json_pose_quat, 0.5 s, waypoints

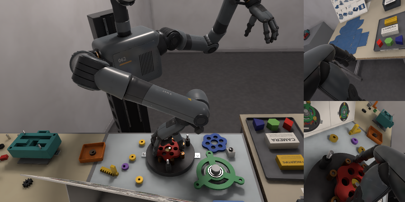R 481 -93 44, 5 -3 -100, -56 -83 0, 52, tips 11 3 124, 29 103 124, 6 40 64, -17 100 122. L 370 504 281, 0 0 -100, -100 0 0, 96, tips 17 13 122, 29 -106 123, 6 -107 125, -18 -107 121. Base. Camera 935 -372 663, -72 37 -58, 53 84 -12
{"right": {"position": [0.481, -0.093, 0.044], "rotation": [0.007, 0.956, -0.293, 0.027], "gripper": 0.052, "thumb": [0.011, 0.003, 0.124], "index": [0.029, 0.103, 0.124], "middle": [0.006, 0.040, 0.064], "ring": [-0.017, 0.100, 0.122]}, "left": {"position": [0.370, 0.504, 0.281], "rotation": [0.000, 0.707, -0.707, 0.000], "gripper": 0.096, "thumb": [0.017, 0.013, 0.122], "index": [0.029, -0.106, 0.123], "middle": [0.006, -0.107, 0.125], "ring": [-0.018, -0.107, 0.121]}, "base": [0.000, 0.000, 0.000]}

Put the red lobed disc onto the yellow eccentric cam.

{"right": {"position": [0.482, -0.093, 0.041], "rotation": [0.006, 0.957, -0.290, 0.027], "gripper": 0.037, "thumb": [0.011, 0.021, 0.125], "index": [0.028, 0.095, 0.126], "middle": [0.006, 0.040, 0.065], "ring": [-0.016, 0.090, 0.123]}, "left": {"position": [0.370, 0.504, 0.280]}, "base": [0.000, 0.000, -0.001]}
